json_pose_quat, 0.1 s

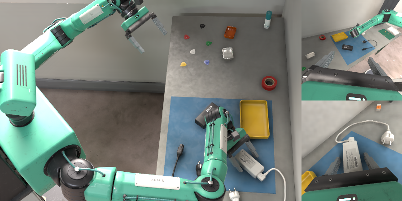R 629 -462 20, 4 -79 -61, -100 -4 -1, 76. L 609 46 304, 7 -84 -54, -100 -9 1, 110. Camera 11 -875 1627, 27 46 -85, 77 -63 -9
{"right": {"position": [0.629, -0.462, 0.020], "rotation": [0.302, 0.647, -0.624, 0.319], "gripper": 0.076}, "left": {"position": [0.609, 0.046, 0.304], "rotation": [0.327, 0.651, -0.589, 0.349], "gripper": 0.110}}

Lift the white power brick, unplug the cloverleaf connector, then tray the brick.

{"right": {"position": [0.629, -0.463, 0.018], "rotation": [0.302, 0.647, -0.623, 0.319]}, "left": {"rotation": [0.327, 0.651, -0.589, 0.350]}}
